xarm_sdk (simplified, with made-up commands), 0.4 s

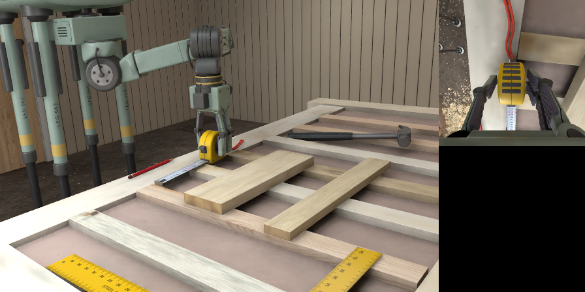R 746 -75 77, 0 0 -100, 99 12 0, 58. Camera 1464 -842 385, -64 71 -28, 75 66 -6
arm.set_servo_cartesian([746.0, -74.8, 76.6, -180.0, -0.1, 96.9])
arm.set_gripper_position(408)

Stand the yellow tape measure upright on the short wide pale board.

arm.set_servo_cartesian([746.0, -74.9, 77.5, -180.0, -0.1, 96.9])
arm.set_gripper_position(188)
